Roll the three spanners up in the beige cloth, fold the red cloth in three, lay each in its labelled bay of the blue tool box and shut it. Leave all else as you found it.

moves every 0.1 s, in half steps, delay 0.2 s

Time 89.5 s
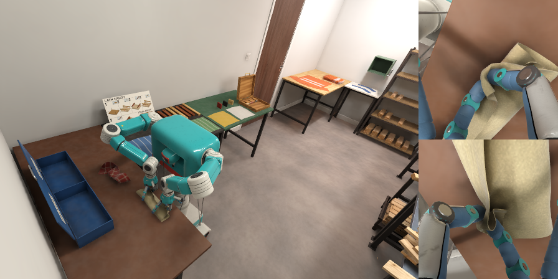C534 R448766490500600501405500531014t500483622i589500614m500510620r413500616e385686516 L478766460500600500551500414014t500514621i588500615m500487620r412500615e515667418

R499496506t500498500m500505500 L506496501i505500495r495500495
R500496508m500501500 L508494500i503500497r497500497
R500492508 L508490500
R499474506 L503474497500506500500i503500497r497500497
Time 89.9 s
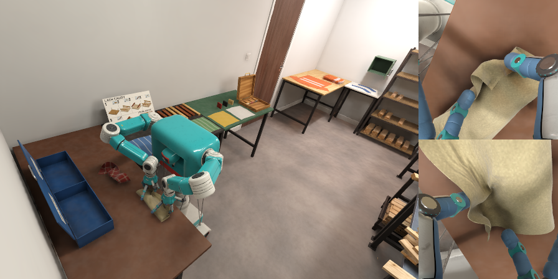C534 R447766492500600501405500531046t500470623i596500609m500530623r405500609e384686516 L479765459500600500551500414047t500530623i594500610m500470623r406500610e517667417

R497454507500502500500 L499456496498514500500
R482442510500510500500 L490448502498516500500
R462438515500520500500e472454537 L477448507500516500500
R439440520500530500500 L460454515500514500500
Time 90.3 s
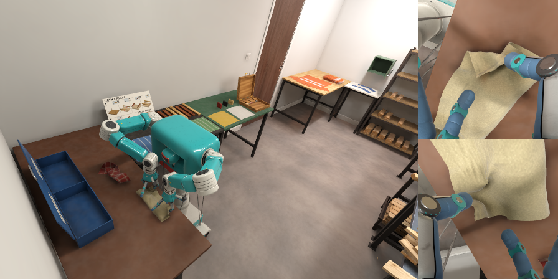C534 R446759493500600501405500532046t500470623i596500608m500530623r404500608e383683518 L479759459500600500545500411047t500530623i594500611m500470623r406500611e520663418

R424440525500538500500 L450460522500512500500
R416442527500542502500 L447462526500512500500e458478524
R416442527500542502500 L445462527500512500500
R418444527500542500500 L443464529500512500500
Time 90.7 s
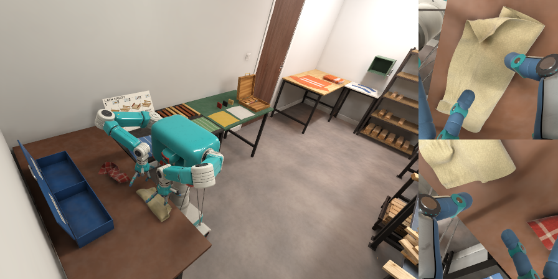C534 R432746497500600500416500555046t500470623i596500608m500530623r404500608e374673530 L470750462500600500535500406047t500530623i594500611m500470623r406500611e517657422

R414446528500544500500 L440466532500512500500
R412452528500544500500 L437472537500512500500
R412458526500544502500 L434478544500512500500e439498536
R408464527500542502500e485486586 L429484551500512502500e434500544
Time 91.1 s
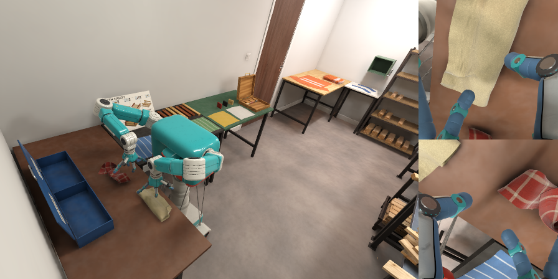C534 R410733504501600500442501581046t500470623i596500608m500530623r404500608e362666556 L455742470500600500525500403047t500530623i594500611m500470623r406500611e504654429

R406468527500544500500e489490587 L426488556498512502500
R404472528500544500500 L424492562500512500500
R404476528502544502500 L422496565500512500500
R402476528502544502500 L422496563500512502500
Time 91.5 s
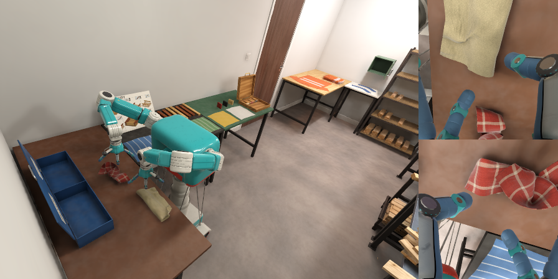C534 R392727509500600500468500595046t500470623i596500608m500530623r404500608e360664571 L441739480500600500517500402047t500530623i594500611m500470623r406500611e492654436

R410478527500542502500 L425496560500512502500e440520561
R445486519500526500500 L455496539e464510541
R483494508500508500500 L487496513
hold
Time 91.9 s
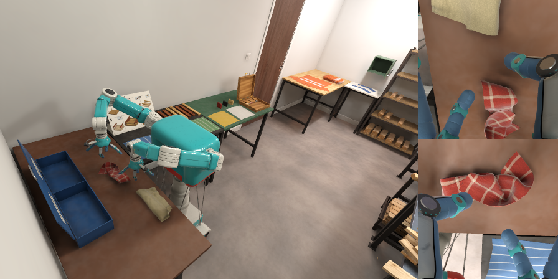C534 R372723514500600500499500600046t500470623i596500608m500530623r404500608e359665585 L425739493500600500509500400047t500530623i594500611m500470623r406500611e477660449

hold
R491516504500528502500t500504500m500496500
R481536508500558502500t500504499i499500501m500494499
R476546512498570502500t500514495i498500502m500480493r501500501
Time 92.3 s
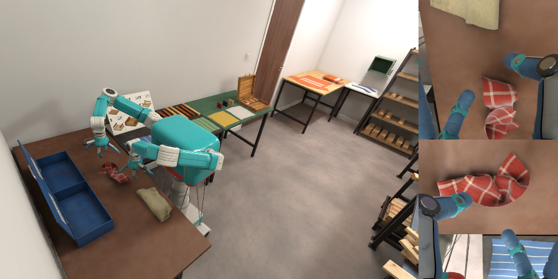C534 R371723515500600500503500600046t500470623i596500608m500530623r404500608e359665586 L424739494500600500509500400047t500530623i594500611m500470623r406500611e476660450

R476546512498570502500t500504499i500500501m500495499r500500501e498510509
R478544511500570500500t500511496i497500503m500486494r501500501e497510507
R477544509500568500500t500494503i501500499m500509504r499500500e497512503
R476546512500568502500
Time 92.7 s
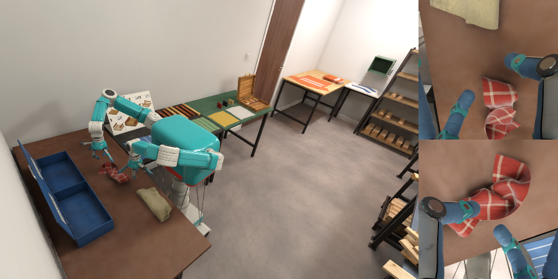C534 R365734517500600500552500585024t500480621i596500609m500518620r404500609e358668588 L424739494500600500509500400047t500530623i594500611m500470623r406500611e476660450

R476544512500570502500
R478544511500568502500i503500497
R477544509498568502500
R479544509498560500500
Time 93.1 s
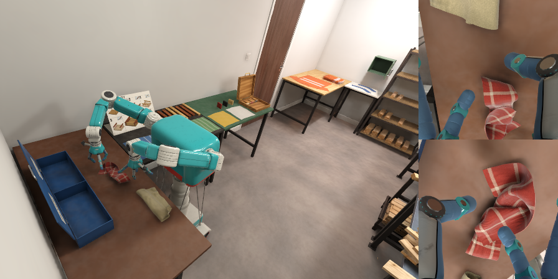C534 R360744519500600501588500547037t500475623i594500610m500525623r403500608e357671588 L424739494500600500509500400047t500530623i594500611m500470623r406500611e476660450

R484544510500548500500
R493546506500528500500
R498542502e495512489
R500524502
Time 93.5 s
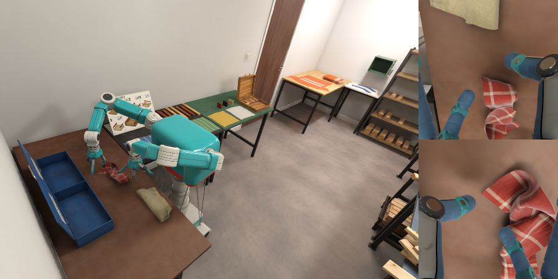C534 R356754521500600500600500508038t500474623i594500610m500526623r403500608e356675588 L424739494500600500509500400047t500530623i594500611m500470623r406500611e476660450

hold
R502498502
hold
R502500500
R500516500500494500500
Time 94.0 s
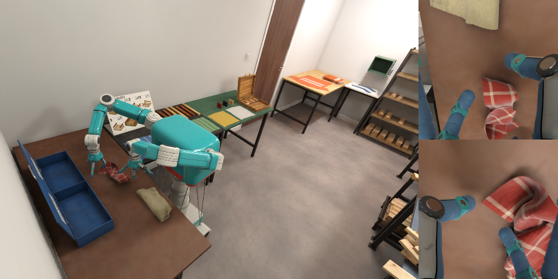C534 R356759521500600500600500507038t500474623i594500610m500526623r403500608e356677587 L424739494500600500509500400047t500530623i594500611m500470623r406500611e476660450

R500532500500490500500
R504536501500490500500
R507532503500492502500
R511524504500494500500
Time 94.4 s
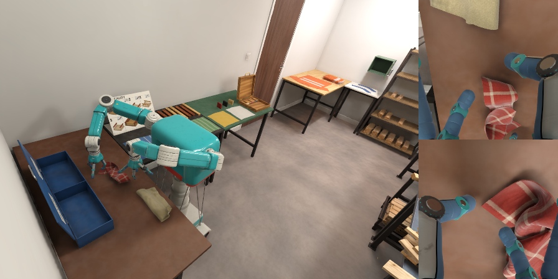C534 R356763520500600500599500511038t500474623i594500610m500526623r403500608e355678586 L424739494500600500509500400047t500530623i594500611m500470623r406500611e476660450

R515518503500498500500
R511514502
R507512503
R503508503
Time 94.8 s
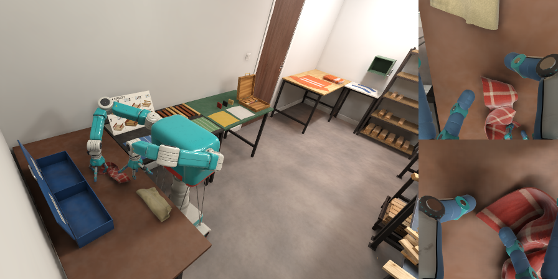C534 R358770521500600500599500515038t500474623i594500610m500526623r403500608e354682584 L424739494500600500509500400047t500530623i594500611m500470623r406500611e476660450

hold
R500504502
Rm500502501
Rt500504500i502500498m500498501
Rt500505500m500497501
Rt500505500m500497501
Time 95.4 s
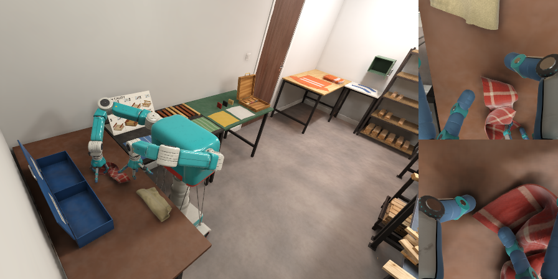C534 R358771521500600500599500515037t500474623i594500610m500524622r403500608e354682584 L424739494500600500509500400047t500530623i594500611m500470623r406500611e476660450

Rt500505500m500496501
Rt500505500m500496501
Rt500505500m500496501
Rt500505500m500496501
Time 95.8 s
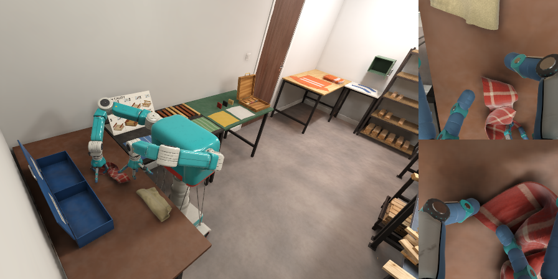C534 R359771521500600500599500515027t500480623i594500611m500520623r403500608e354682584 L424739494500600500509500400047t500530623i594500611m500470623r406500611e476660450

Rt500505500m500496501
Rt500505500m500496501
Rt500505500m500496501
Rt500505500m500496501
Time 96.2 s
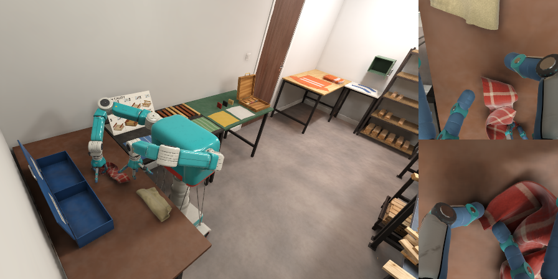C534 R359771520500600500599500515014t500487623i594500611m500514623r403500608e354682584 L424739494500600500509500400047t500530623i594500611m500470623r406500611e476660450

Rt500505500m500496501
Rt500505500m500496501
Rt500506499
Rt500507499m500501500
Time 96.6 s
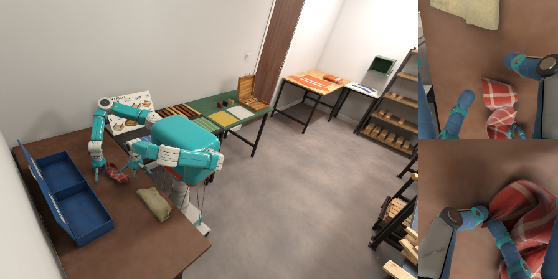C534 R359771520500600500599500515004t500491624i594500611m500509623r403500608e354682584 L424739494500600500509500400047t500530623i594500611m500470623r406500611e476660450

Rt500508496i502500498m500491495r501500501
Rt500519487i500500499m500475482r504500503
Rt500527477i497500502m500463467r505500504
Rt500528475i496500503m500460462r505500504
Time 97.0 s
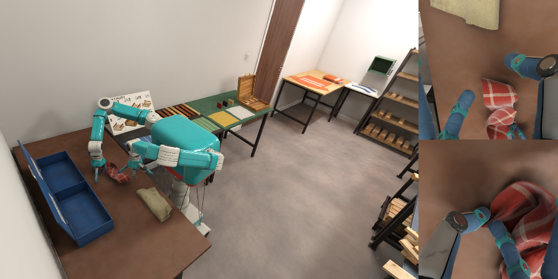C534 R358771520500600500599500515001t500495623i593500611m500509623r405500609e354682584 L424739494500600500509500400047t500530623i594500611m500470623r406500611e476660450

Ri496500503r505500504
Rt500527477i497500502m500461463r505500504
R501506504r506500504
Rr506500504
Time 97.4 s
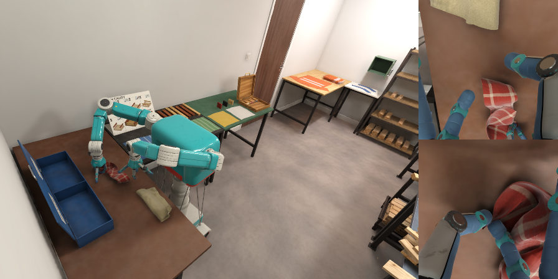C534 R359771520500600500599500515000t500496622i586500617m500508623r410500614e354682584 L424739494500600500509500400047t500530623i594500611m500470623r406500611e476660450

Ri501500499r506500504
Rr506500503
R501506504r506500503
hold
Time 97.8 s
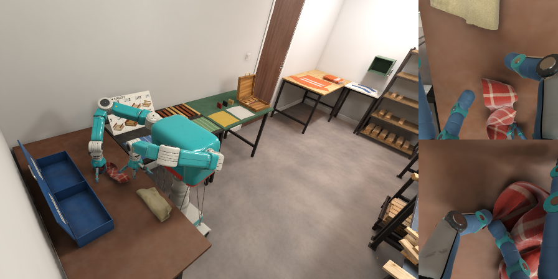C534 R359771520500600500599500515000t500496622i582500620m500508623r417500618e354682584 L424739494500600500509500400047t500530623i594500611m500470623r406500611e476660450

Rr505500502
R501506504
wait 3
R501504504
R501494504
R498480502
R496462499
